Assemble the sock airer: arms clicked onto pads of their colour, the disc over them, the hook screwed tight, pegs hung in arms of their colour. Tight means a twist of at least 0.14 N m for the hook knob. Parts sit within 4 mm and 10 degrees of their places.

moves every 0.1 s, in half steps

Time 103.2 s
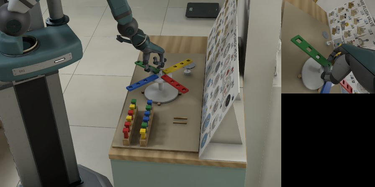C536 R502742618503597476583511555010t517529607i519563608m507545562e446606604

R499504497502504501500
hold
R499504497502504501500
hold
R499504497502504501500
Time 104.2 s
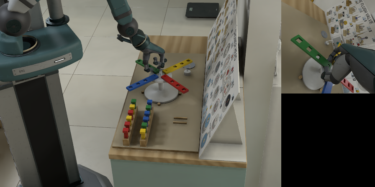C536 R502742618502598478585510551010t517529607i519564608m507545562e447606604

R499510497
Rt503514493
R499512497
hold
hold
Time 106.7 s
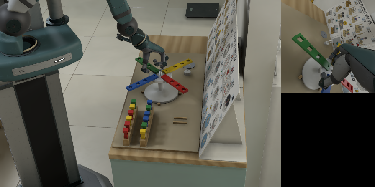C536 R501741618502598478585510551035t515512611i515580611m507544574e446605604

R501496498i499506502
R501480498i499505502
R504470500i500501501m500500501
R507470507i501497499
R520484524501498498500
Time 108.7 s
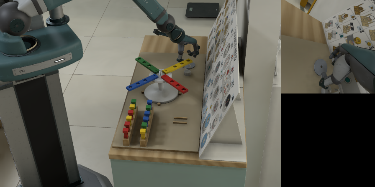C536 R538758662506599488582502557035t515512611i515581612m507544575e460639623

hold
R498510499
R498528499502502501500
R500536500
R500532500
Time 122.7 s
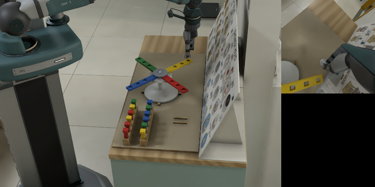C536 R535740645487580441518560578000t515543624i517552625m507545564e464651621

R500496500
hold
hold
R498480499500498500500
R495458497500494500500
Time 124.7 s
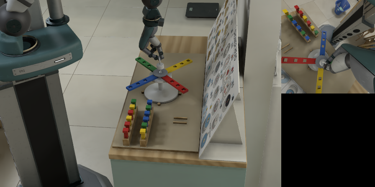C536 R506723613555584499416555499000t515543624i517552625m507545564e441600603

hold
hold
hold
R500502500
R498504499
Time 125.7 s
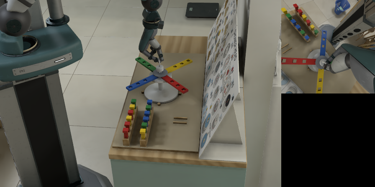C536 R506725613555584498416555499000t515543624i517552625m507545564e442601603

R500506500
R498508499
R498508499
R500504500
hold
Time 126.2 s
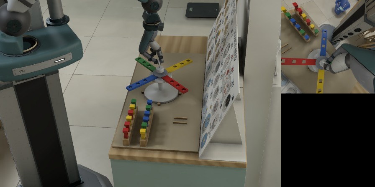C536 R506727613555584498416555499000t515543624i517553625m507545564e443602603

hold
hold
Rt501505498i501495498m500500501
Rt501499500i500501500m500500502
Rt501492500i499507500m500499507
Rt501490500i499508500m500499508
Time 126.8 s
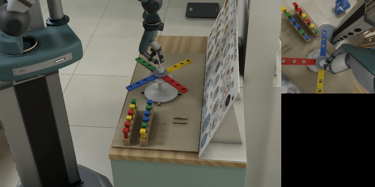C536 R506727613555584498416555499000t515540624i517555625m507544567e443602603

Rt500492500i499507500
Rm500499503
Rm500500502
hold
hold
hold
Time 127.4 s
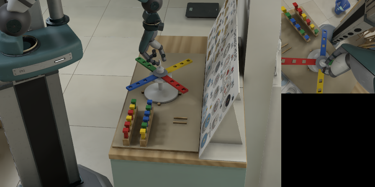C536 R506727613555584498416555499006t515532624i516561625m507544574e443602603

R497500498500500496500
R490502496503504488500
R489502498503512488500
R495502501501524494500
R501502505501550498500
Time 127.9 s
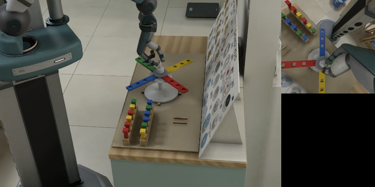C536 R505727613560580492421560511006t515532624i516561625m507544574e441600603

R504502509500584500500
R504500512500606500500
R507500511500612500500
R511500509500612500500
R513502506500612500500
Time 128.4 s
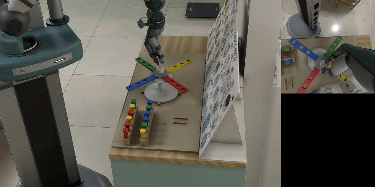C536 R506727614527580446465560572007t514531624i516562625m507544574e445605606

R514500504500612500500t501502500
R513500501500614500500
R514500497500614500500t502503500
R513500494500614500500i499500500
R511500493500612500500
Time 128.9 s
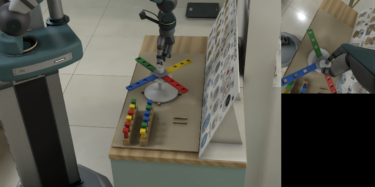C536 R507727613466579450544561566007t514531625i515562625m507544574e450609604

R510500492500612500500
R507500488499612497500t502503499
R506500487499612497500t502504499
R501500487500612500500
R501500487500612500500t503504499
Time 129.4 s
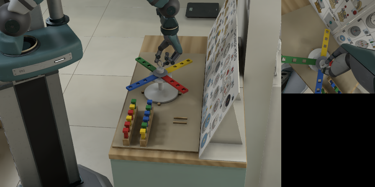C536 R507727612439579503579561496007t514531625i515562625m507544574e451609599

R498500487500614500500
R494500487500614500500
R493500489500612500500i500499500
R491500492500612500500t503505499
R491500495500588500500
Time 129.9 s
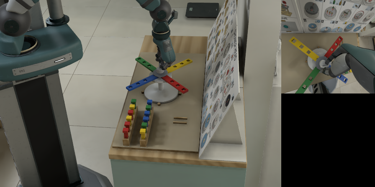C536 R507727611471580553537560430006t515531624i515562626m507544574e447605595

R497500498500544500500
R500500500500512500500
Rt503505499
hold
R504500500500484500500
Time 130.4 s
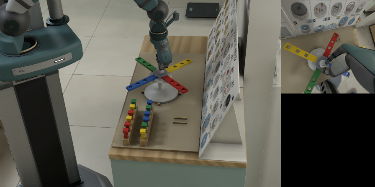C536 R506727611477580556530560426006t515532624i515561626m507544574e446604595

R508500502501456498500
R511494505501428498500t503505499
R511486509500404500500
R512476512500388500500i500501500
R509470512500384500500
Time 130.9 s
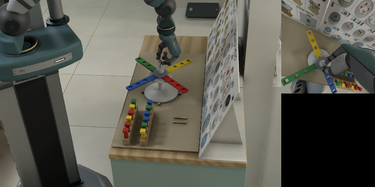C536 R508724612445580523574560469002t518536624i515561625m507544574e448606596

R503472514499386502500t499500500
R501478514499386502500t498497501
R498486515500386500500t498496501
R494494513500388500500
R493498512500386500500t499498500
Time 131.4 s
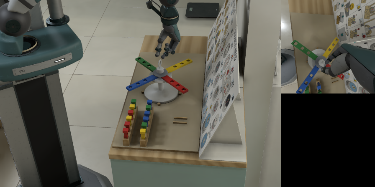C536 R508720613452580464564560548005t516533624i515562625m507544575e448606601

R489500510499386502500
R489500507499388502500
R488500504500388500500
R485500502500386500500
R484500500499386502500
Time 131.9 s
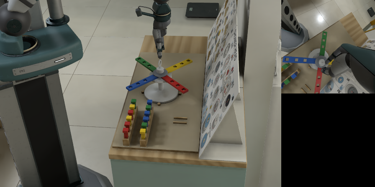C536 R506720614508580440490560579006t515532624i515562625m507544575e445604604

R486500496500388500500
R487502494500392500500
R490508494500406500500
R493520493500426500500
R498526496500456500500
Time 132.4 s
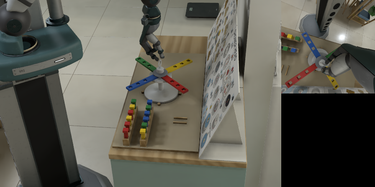C536 R505723613550580466434560545006t515532624i515562625m507544575e441600604

R500530500500490500500
R502524501499524502500
R504516505499554502500
R507506507500580500500
R510502506500600500500
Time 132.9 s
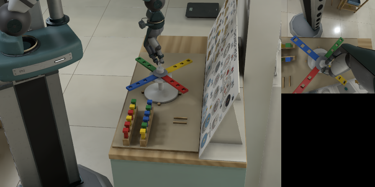C536 R506727614530580448459560568006t515531624i515562625m507544575e445604606

R514500504500612500500
R513502501500616500500
R515500498498614499500t501501500
R515500495498614499500i500499500
R512500491498616499500t502502500
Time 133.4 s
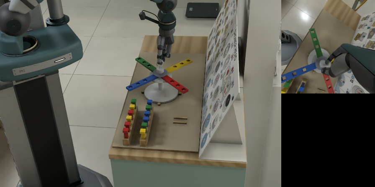C536 R507727613469579447539561569007t514531625i516562625m507544575e450610604

R511500490499616497500
R507500488499616497500t502503500
R506500487499616497500i499500500
R502500485500616500500t502503499
R499500486500616500500t502504499
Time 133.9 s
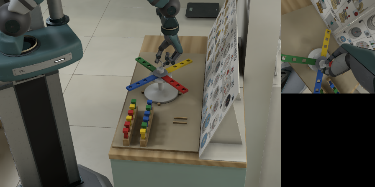C536 R508727612439579501579561498007t514531625i515562626m507544575e451610599

R497500486501616498500
R493500489499614497500
R492500490500614500500t503504499
R491502492500616500500
R491500495500590500500
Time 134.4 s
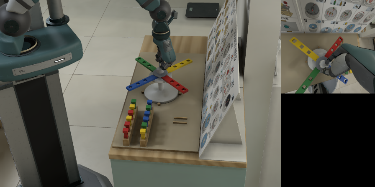C536 R507728611471580553539560430007t514531625i515562626m507544575e447605595

R497500498500544500500t504504499
R500500500500512500500t504504499i500499499
hold
hold
Rt504504499
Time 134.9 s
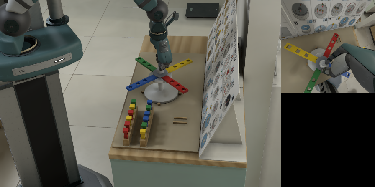C536 R506727611478580556530560426006t515532624i515561625m507544575e446603595

R504500500500484500500
R508500502500460500500t502504499i500499500m500500499
R511496505500430500500t501507498i501495499m500500497
R514486508499404502500t501510497i501493498
R512476512499390502500t500499500i499502501m500500501
